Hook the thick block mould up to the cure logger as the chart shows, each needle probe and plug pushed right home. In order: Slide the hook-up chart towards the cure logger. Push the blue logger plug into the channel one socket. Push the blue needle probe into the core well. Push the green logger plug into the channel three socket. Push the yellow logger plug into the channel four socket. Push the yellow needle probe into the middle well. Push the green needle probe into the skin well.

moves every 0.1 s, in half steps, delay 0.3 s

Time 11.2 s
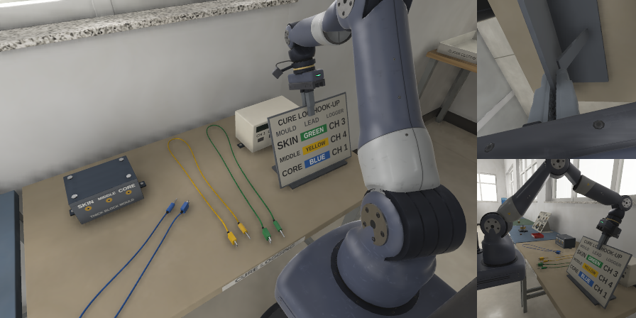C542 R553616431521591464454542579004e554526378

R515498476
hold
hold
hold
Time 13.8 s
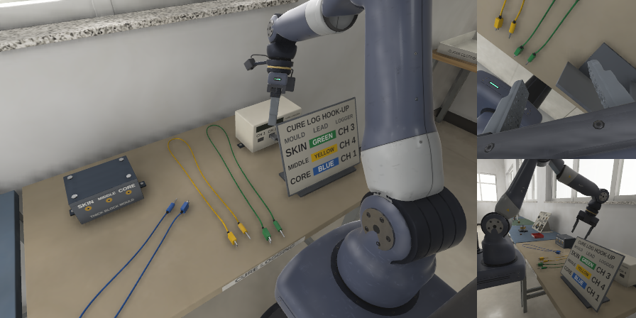C542 R521608409492592463514538591070e549513359

R421558461512568489500
R422560463510566488500
R421562461509568486500
R422558463507568485500
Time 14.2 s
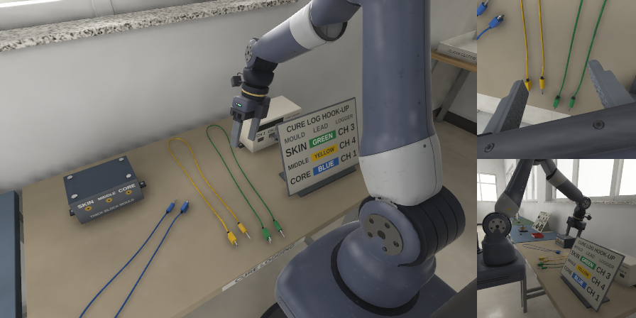C542 R500618399480596479559529575070e543511352

R423558458504568485500
R422556457501568486500
R423554456501566486500
R426550458500564487500
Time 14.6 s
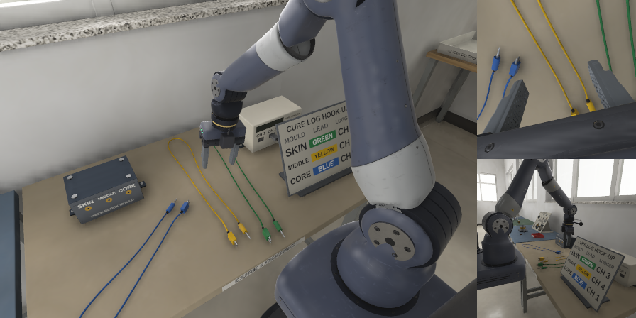C542 R480633390485599496594515532070e530514350

R435544460499558489500
R451534471496542492500
R471522482497528495500
R491508492
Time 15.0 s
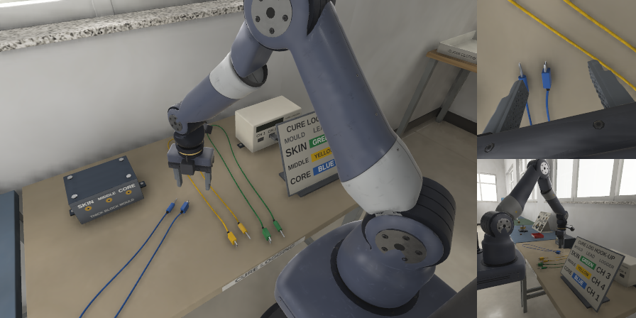C542 R463645380496600501598504483070e513524349

hold
hold
hold
hold
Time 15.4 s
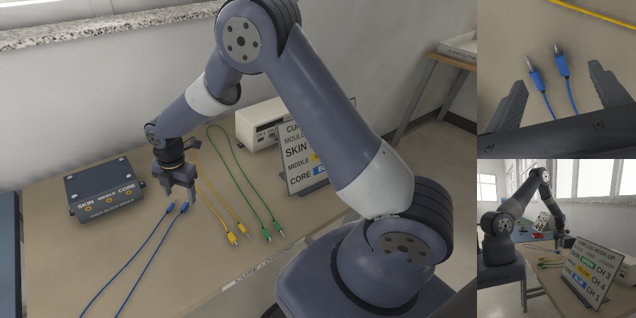C542 R455650376501600500592499462070e505530348

hold
R504498501
hold
R504498501
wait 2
R504506498500498500460
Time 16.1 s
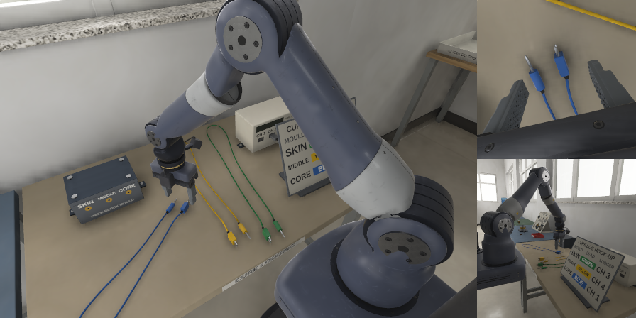C542 R455650376501600500592500462070e506530348

R508516496500496500460
R509522495500494500460
R508522496500494503463
R505524497
R504526498500498500460
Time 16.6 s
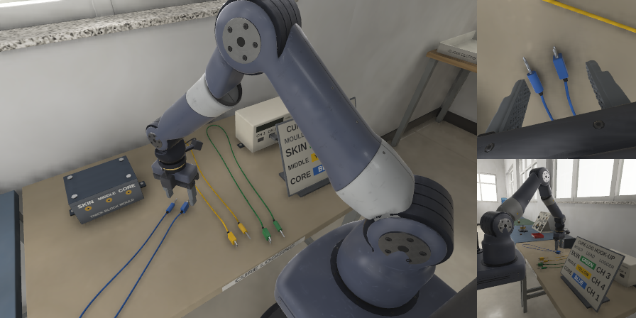C542 R456652376501600500593499463061e505531348

R503518500500498500466
hold
R503498500
hold
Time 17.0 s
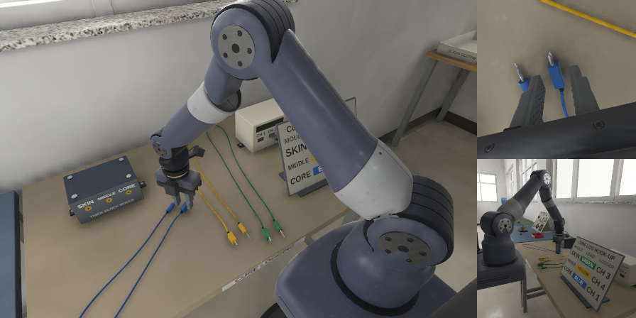C542 R457658375500600500594500466025e503533349

hold
R503496500500500497500
R507486498496500489500
R512478494492500475500
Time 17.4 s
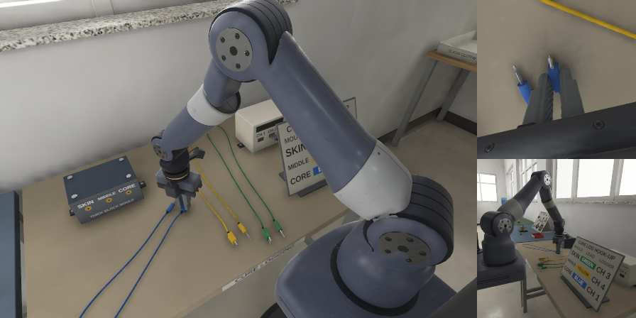C542 R457659375500600500594500467011e503534350

R521482494484500459500
R525492492482500446500
R523502493480500442500
R519506492480500442500
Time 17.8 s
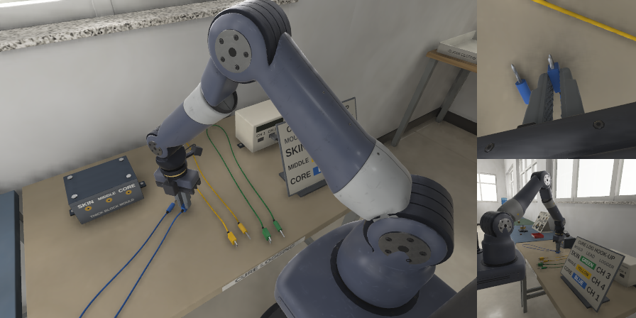C542 R458656375509600497594491467011e502534350

R514512496482500449500
R507514498486500460510
R506510499492500478505
hold
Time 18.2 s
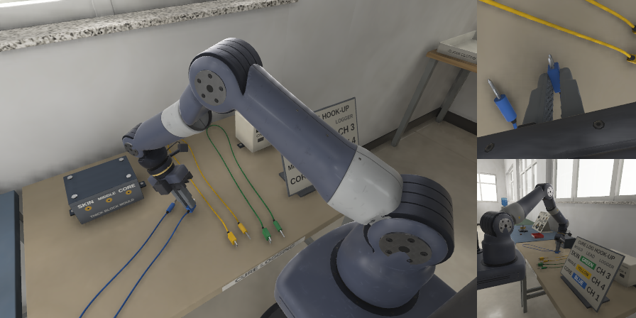C542 R462656373548586483581449471011e492551353

hold
hold
hold
R500498500500500503500
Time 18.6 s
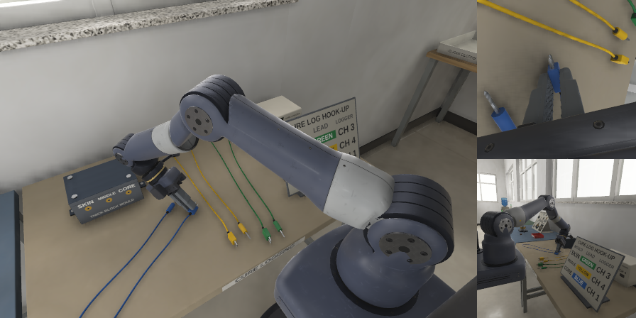C542 R463658373563575478570433475011e487565355

R497500500504500514500
R496500502510500529500
R492498504516500544500
R491496505520500552500
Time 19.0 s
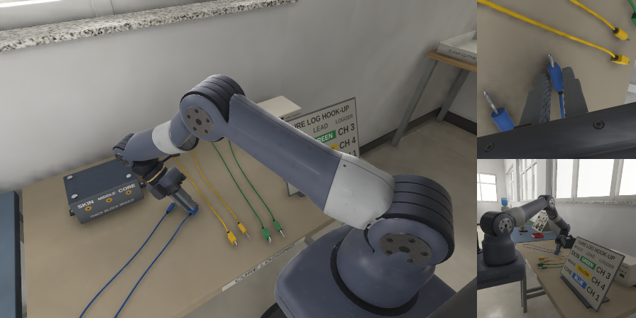C542 R463658373562575478571434475016e487564355

R492496504520500558500
R493500502519500556500
R493502502518500548500
R496500502514500537500
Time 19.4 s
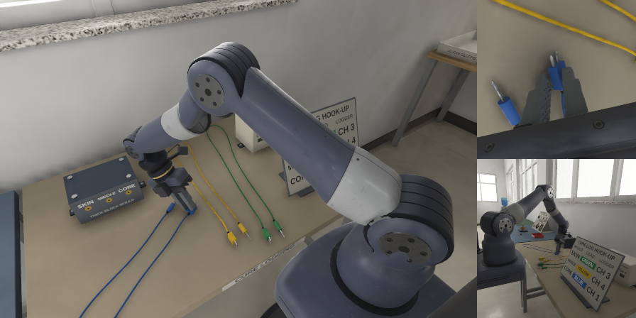C542 R461658374538592487586460469016e494547352

R500488497505500522500
R503478493495502509524
R507478488489500504500
R508482483488500506500
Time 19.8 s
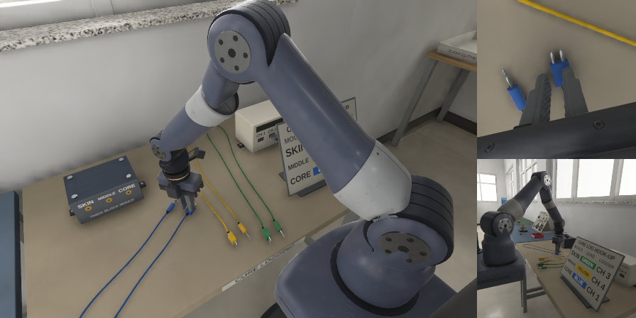C542 R460659374503600499594497467016e503533349

R504488488492500504500
hold
hold
hold
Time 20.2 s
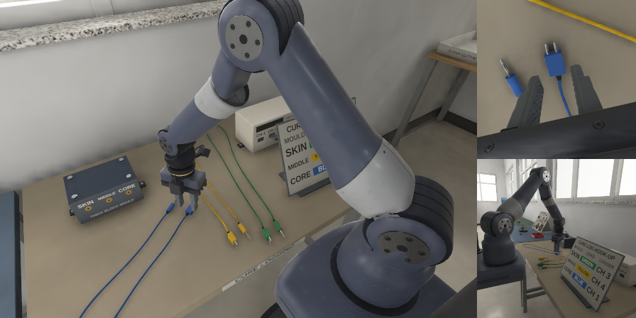C542 R460655372497600493594500466038e507529349

R502514501500508500490
R502528501500512500500
R502532501500510500500
R500526500
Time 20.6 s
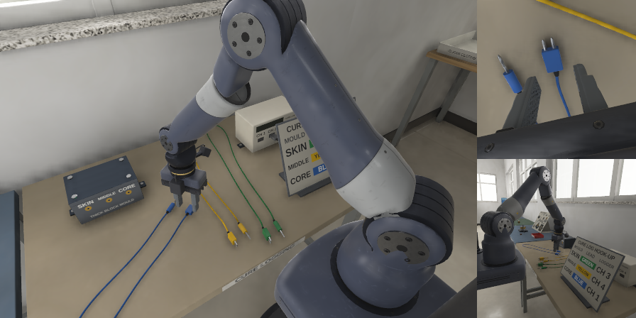C542 R460654371497600492594500466040e507529349

R500516500
hold
hold
R503498500500500500470
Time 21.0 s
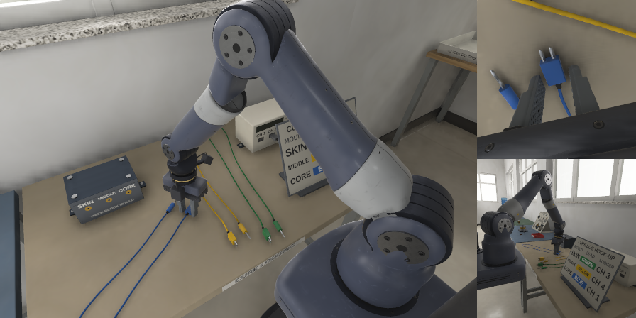C542 R460661372497600492592500460030e504533351

hold
hold
hold
hold
hold
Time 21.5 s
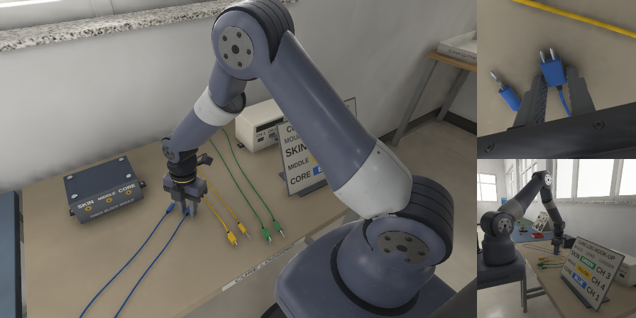C542 R460661372497600492592500460025e504534351

R512478510499496502500
R525458523499490502500
R544444541499482502500
R558440555497476500500
R570448567496472502500
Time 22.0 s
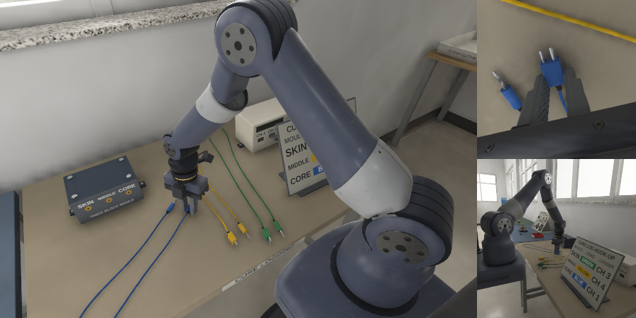C542 R462658373496600492593500462019e505533352

R577462573496468502500
R579474574496466499500
R578478576496468499500
R579480577497468500500
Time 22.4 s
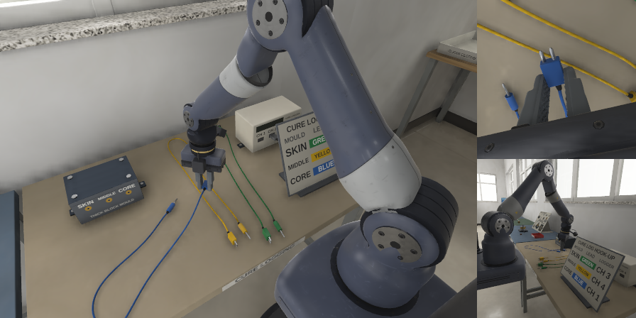C542 R475647386497599489598501480019e516525355

R580480575497468500500
R580478573498470499500
R581480571498470499500
R583480572500470500500
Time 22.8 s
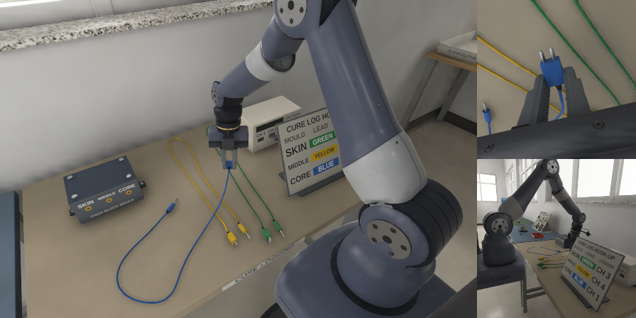C542 R490643400500599486600501502019e526524363

R585480574503470500500
R584482571504472501500
R586484569504472501500
R579488561504474501500
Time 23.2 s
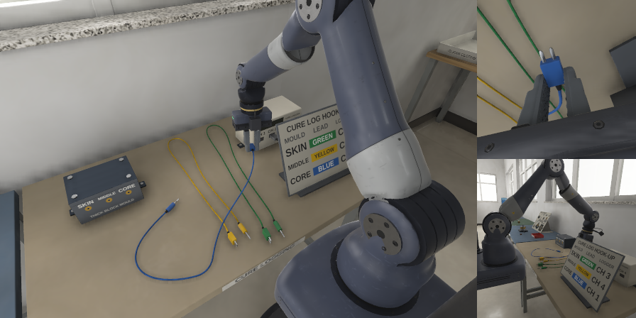C542 R510638419503599485596501527019e535525370

R567492551506476502500
R551496539506482502500
R539498529504486501500
R521498515
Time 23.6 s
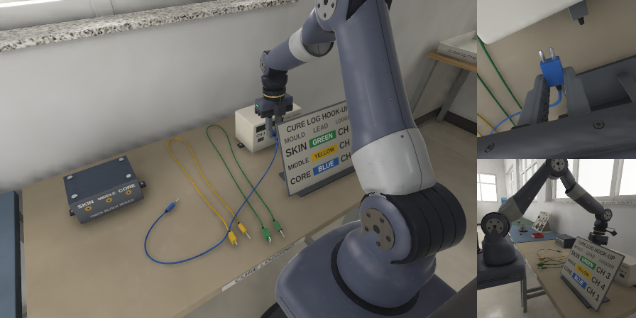C542 R525635432505599488590501544019e544526375

hold
hold
hold
hold
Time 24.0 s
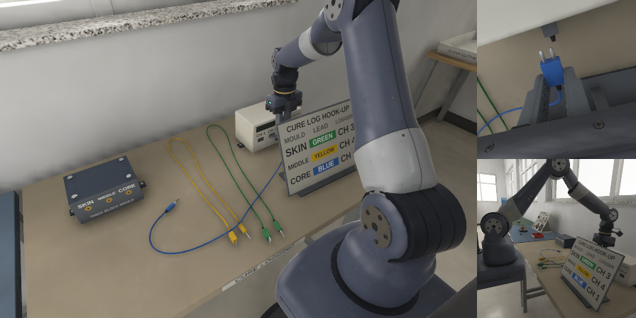C542 R534635438505600492584500553019e548527377

hold
R497500497
hold
hold
hold
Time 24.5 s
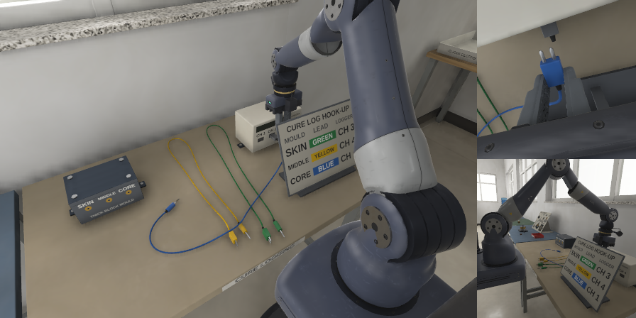C542 R534635438505600492585500553019e548527377

R482514493500498503500
R463532488
R452544487499498502500
R452548487497498503500
R468548492
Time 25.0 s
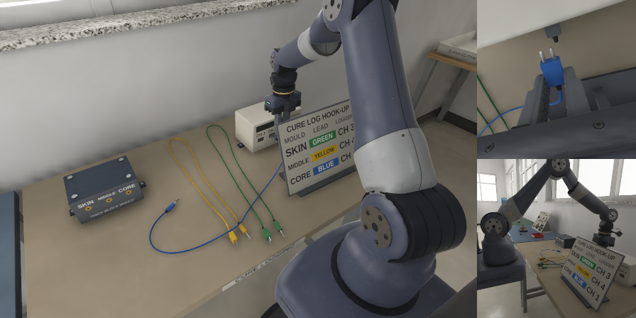C542 R533635438505600492585500553019e547527378

R485544496
R496526502
R496508505
R495498509
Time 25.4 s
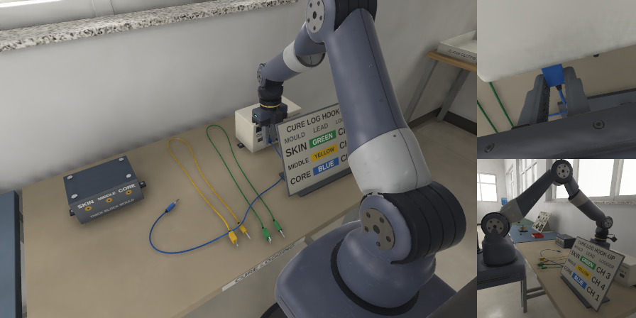C542 R522647435503599491584502555019e542533381

R493496512
R495498509
hold
hold
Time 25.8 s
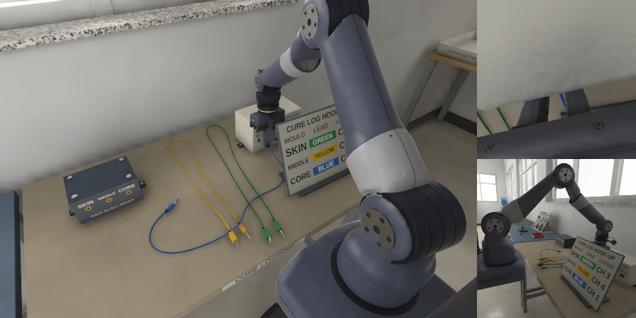C542 R521650437503600491584503555019e541536383

R496498505
R495498506
R491498511
R489500517
R485500521
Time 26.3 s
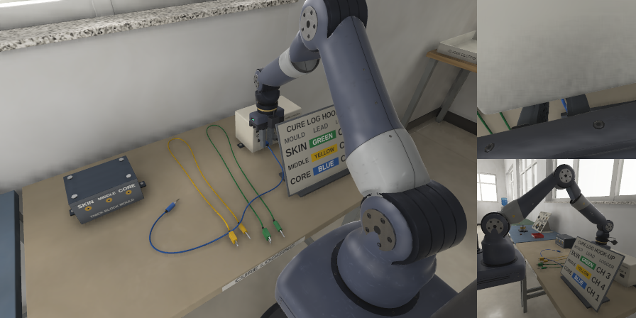C542 R521650437504599490584503555019e540537384

R484500523
R488500518
hold
hold
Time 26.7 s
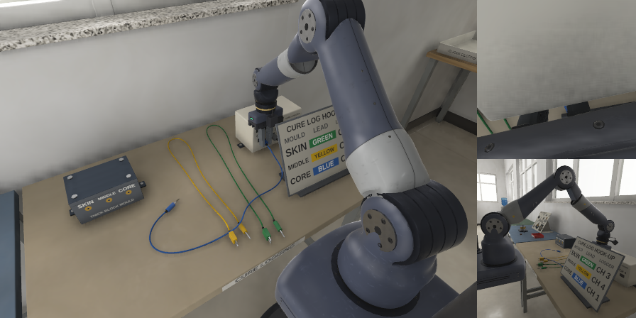C542 R520650439504599489584502555019e539538385

R494498508500500503500
R499498502496500502500
R500498500496502502500
R501498498497502500510
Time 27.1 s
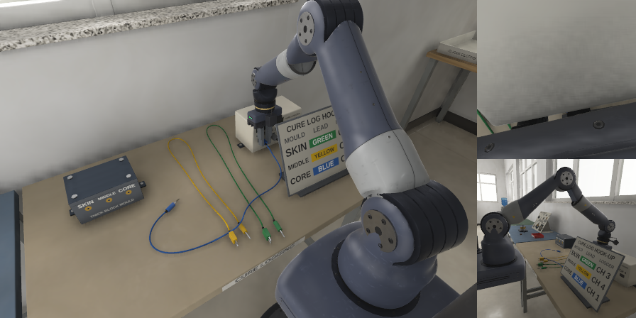C542 R519650439505599488584502555019e539539385

hold
hold
hold
R501498498502500501500
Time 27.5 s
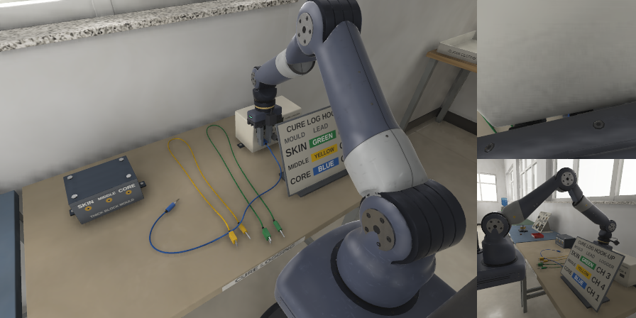C542 R519650439505599486584504554027e539539385

R503502497507500501500
R504504495514498499500
R503502497511498499500
R501500498504500501500
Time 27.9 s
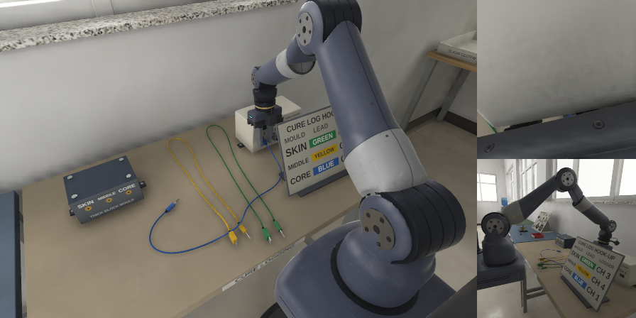C542 R519650439504599487584504554029e539539385

hold
R501498498500500500471
hold
R501498498
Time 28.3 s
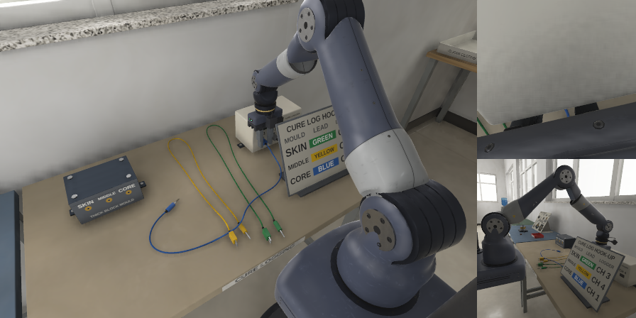C542 R520651439505600493584500554029e539537384

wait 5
R503500500
hold
hold
R500500503496500505500
R497498507494500508500
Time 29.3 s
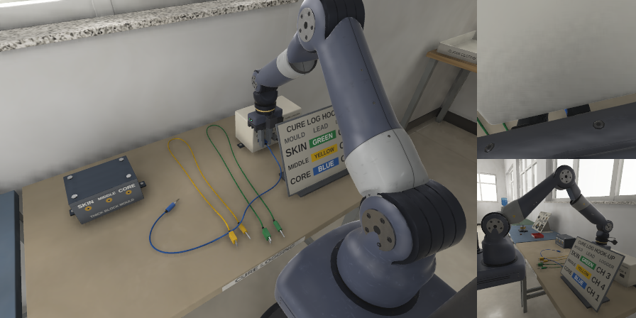C542 R520651439505600493584500554019e539537384

R491500514495502506500
R488500521
R488500521
hold
hold
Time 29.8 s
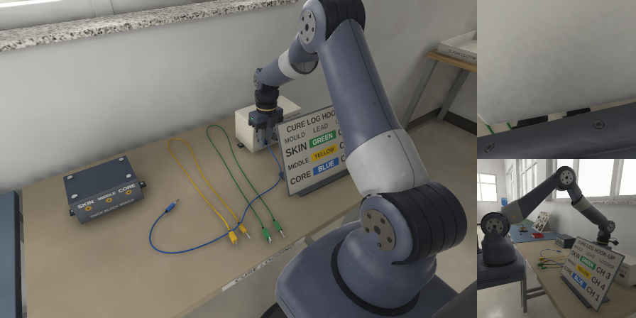C542 R520651439502599488584505554019e540539385

R494498511502500501500
R500498503497500500500
R503498500497500500500
R503498500497502500510
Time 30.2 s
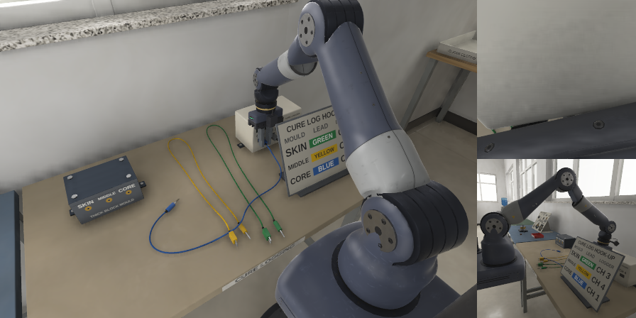C542 R520651439503599486584505554019e540540386

hold
hold
hold
R500498497502500501500
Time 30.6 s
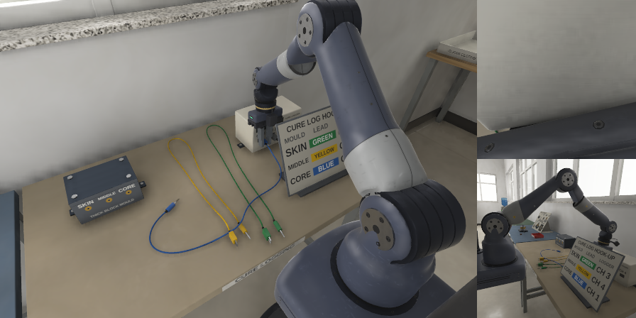C542 R520651439503599484584506554021e540540386

R501500498511498499500
R503500497518498497500
R503498497
R501498498504500498500
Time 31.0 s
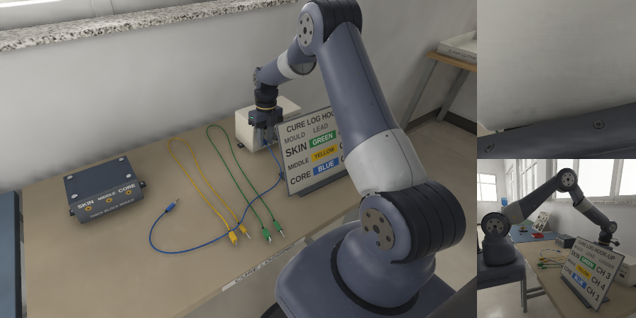C542 R520651439503599485584505554029e540540386

hold
R501498498500500500471
hold
hold
